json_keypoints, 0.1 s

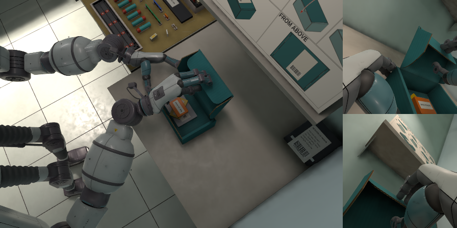R 780 -119 155, 91 -7 -42, 42 -4 91, 41, tips 22 32 151, 30 94 154, 6 94 154. L 693 -27 45, 17 -92 -36, -98 -18 -1, 119, tips 21 16 150, 30 -137 150, 6 -135 153. Base. Camera 613 -455 934, 6 33 -94, 94 -34 -6
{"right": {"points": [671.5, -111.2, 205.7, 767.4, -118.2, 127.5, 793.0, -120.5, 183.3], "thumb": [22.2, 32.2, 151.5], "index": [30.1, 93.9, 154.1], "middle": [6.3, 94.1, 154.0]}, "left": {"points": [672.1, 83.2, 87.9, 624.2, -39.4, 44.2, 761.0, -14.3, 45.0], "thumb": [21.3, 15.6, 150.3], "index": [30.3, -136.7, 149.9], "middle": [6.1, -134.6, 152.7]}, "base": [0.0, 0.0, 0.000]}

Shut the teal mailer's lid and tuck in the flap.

{"right": {"points": [662.6, -119.0, 254.0, 747.0, -125.6, 165.5, 774.9, -127.7, 205.8], "thumb": [22.2, 37.2, 150.5], "index": [29.2, 86.0, 153.5], "middle": [6.3, 88.1, 153.0]}, "left": {"points": [672.7, 82.9, 87.8, 626.5, -39.3, 43.7, 760.1, -14.7, 45.0], "thumb": [18.1, -11.3, 153.0], "index": [30.3, -107.8, 157.0], "middle": [5.5, -118.8, 154.5]}, "base": [0.2, 0.0, 0.000]}
